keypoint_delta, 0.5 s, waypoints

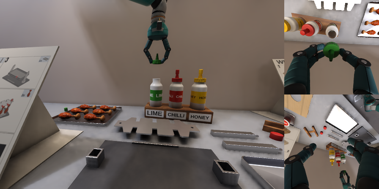R 418 -60 79, -23 89 39, -87 -1 -49, 82, tips 0 -50 145, 12 49 147, -12 49 147. L 70 -74 469, 2 100 10, -99 0 12, 34, tips 0 27 145, 12 -25 146, -12 -24 146. Base. Head 37 11. Camera 190, 0 19 98, 100 0 0

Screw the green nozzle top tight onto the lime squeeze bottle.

R488513508481484527478481515t500500500i500500500m500500500 L498528507514501482485500491t500484495i500513496m500512496 B500500500
